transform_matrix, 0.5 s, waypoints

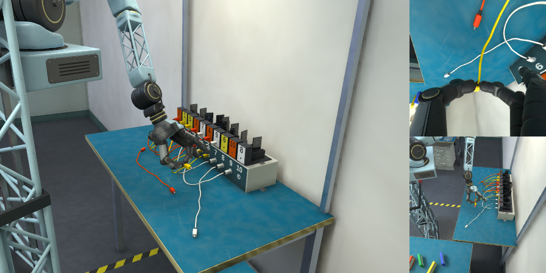R 466 -153 950, 14 -52 -84, 99 -1 17, 6, tips 0 -16 159, 30 97 175, 0 13 161, -30 101 174. Camera -370 -868 1493, 74 56 -37, 61 -79 4
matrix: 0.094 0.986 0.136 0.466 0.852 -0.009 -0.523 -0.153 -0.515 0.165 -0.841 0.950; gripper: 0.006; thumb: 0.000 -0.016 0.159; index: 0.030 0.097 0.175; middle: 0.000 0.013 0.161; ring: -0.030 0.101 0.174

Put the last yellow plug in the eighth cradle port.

matrix: -0.205 0.914 0.351 0.505 0.828 0.353 -0.436 -0.147 -0.522 0.202 -0.829 0.968; gripper: 0.000; thumb: 0.000 -0.007 0.154; index: 0.030 0.095 0.176; middle: 0.000 0.000 0.153; ring: -0.030 0.095 0.176
